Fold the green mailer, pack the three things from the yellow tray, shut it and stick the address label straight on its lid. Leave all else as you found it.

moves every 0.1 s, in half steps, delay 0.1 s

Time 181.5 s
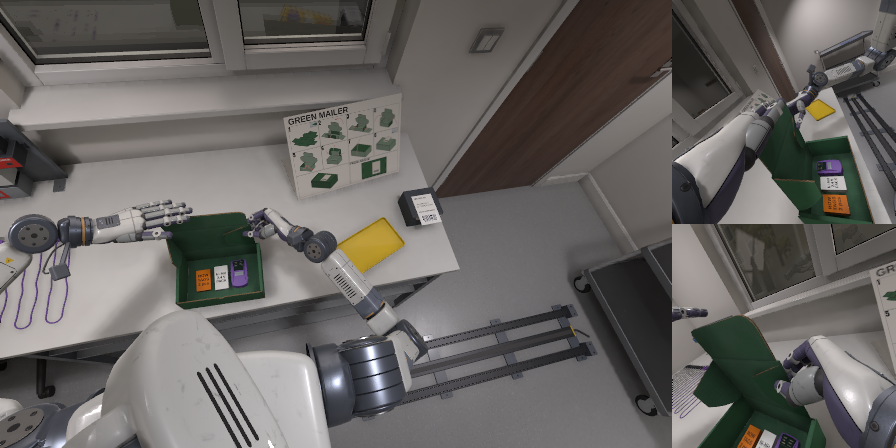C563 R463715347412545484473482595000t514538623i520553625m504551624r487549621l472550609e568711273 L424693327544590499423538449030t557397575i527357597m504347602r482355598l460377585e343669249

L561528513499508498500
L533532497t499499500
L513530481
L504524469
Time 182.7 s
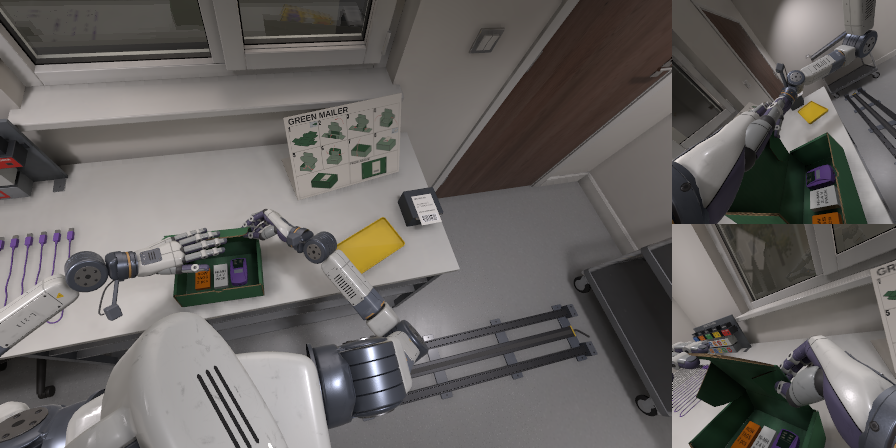C563 R463715347413546483473482594000t512537623i520551624m504551624r487551622l472550609e568711273 L437709316542589518420546462029t556396574i527357597m505347602r482354595l460377585e343674239

L498572507532500506500m499500500
L498568518532500506500r501504505
L496560525534500507500r501507508
L495556529535500509500m497499498r501507509
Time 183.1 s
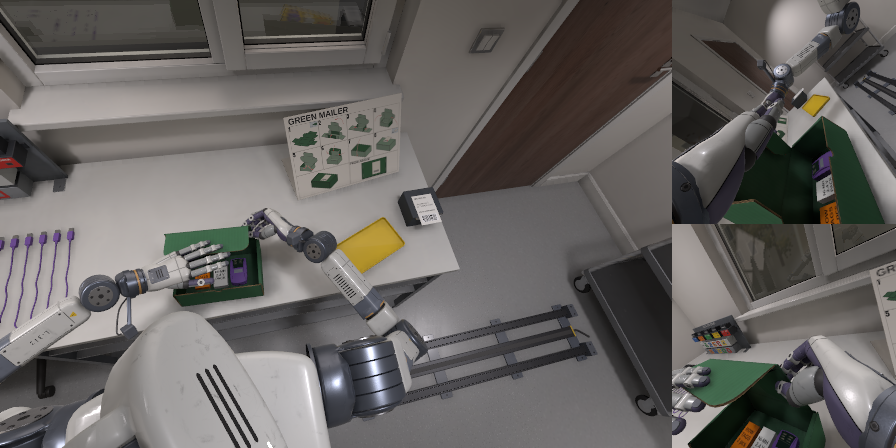C563 R463715348413546484473482595000t512538623i520552625m504551624r488550622l472550609e568711273 L436723318538583542417550476029t555396574i527357597m507348603r482352593l460377585e347682232

R501512496502498499500 L497552522530498509500m496498498l499499499
R504512482515496501500 L504544501516498505500m495497496r501508509
R506514466527494504500 L515538476503498503500r501507509
R507516458533494504500 L522536459m495496495r502508509
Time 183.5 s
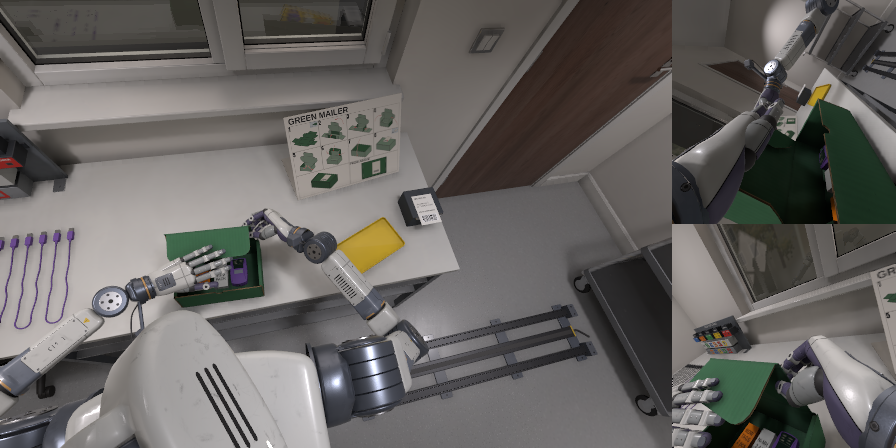C563 R463715346412546485472478593000t512538623i520552625m504551624r488550622l472550609e569711272 L436730320536574557416552485028t555396574i527357597m506349605r481352593l459375583e352689227

R507520458535494503500 L526538451492498503500m495494493r502508510l501501501
R504524463535494503500 L523542450m496496496l501502502
R504526467535494503500 L519544451490500501500m501500501r501506506
R504526469535496503500 L512544454483500499500m503502503r501504504
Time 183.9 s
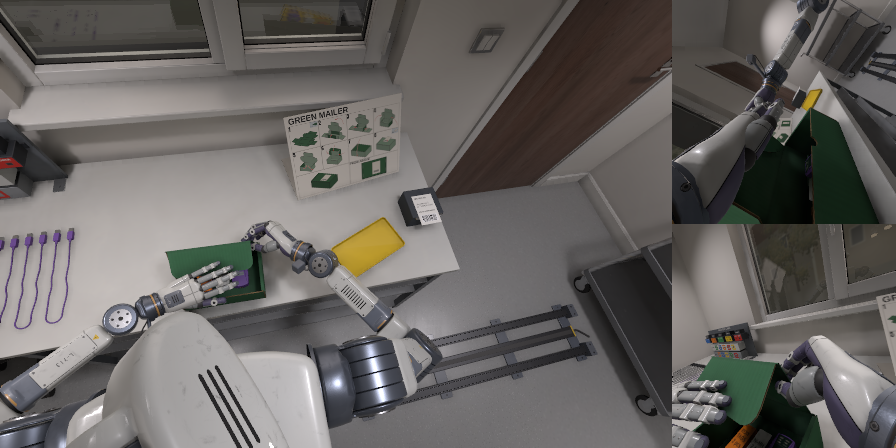C563 R465717338411546492470456584000t512538623i520552625m504551624r488550622l472550609e575709266 L442736311535575556416551484031t555396574i527357597m501344599r482357600l460377585e353690222

R504524467537496502500t498534482r501495498 L507540458478500499500m503502502r501502501
R504526467537496502500 L504542461476500498500r500500499
R504526469535496503500 L504540467473500496500r499495495l499499498
R505526471535496503500 L502538470466500494500r499494494l499500498e494494515
